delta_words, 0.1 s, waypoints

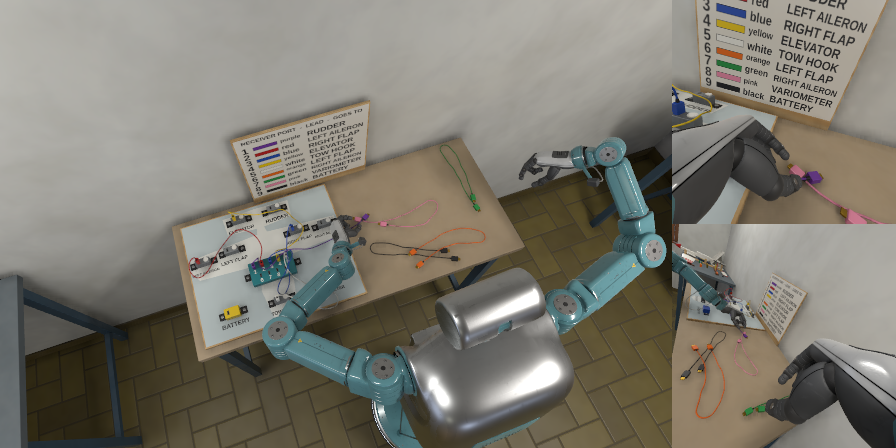R 565 1114 673, -28 95 -14, -85 -18 49, 15, tips 15 25 125, 15 68 126, 7 43 74. L 38 1319 633, 57 57 59, 72 0 -70, 15, tips 15 -26 124, 15 -68 125, 6 -43 74. Base. Camera 1356, -2 90 43, 100 2 0

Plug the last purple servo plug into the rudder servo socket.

R left 1 down 1 tipaway 0 open 1t500499500i499500500m500500500 L right 4 down 6 away 2t500500500i499500500m500500499 B500500500
